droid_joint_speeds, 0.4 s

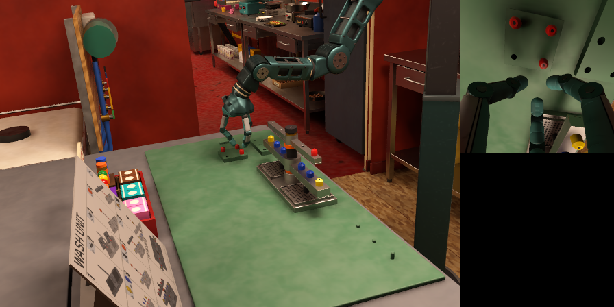R joints -45 27 73 -18 -64 -151, 464 345 958, -1 1 -100, -95 -32 0, 30, tips 0 -23 152, 20 11 152, -20 11 152. Torso joints 830. Base. Camera -92 1678 1487, 38 -85 -37, -92 -38 -9

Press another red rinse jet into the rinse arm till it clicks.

[0.09, -0.03, 0.00, 0.02, 0.04, -0.04, 0.80, 0.000, 0.000, 0.000, 0.000, 0.000, 0.000, 0.000, 0.000, 0.000, 0.000, 0.000, 0.000, 0.000]
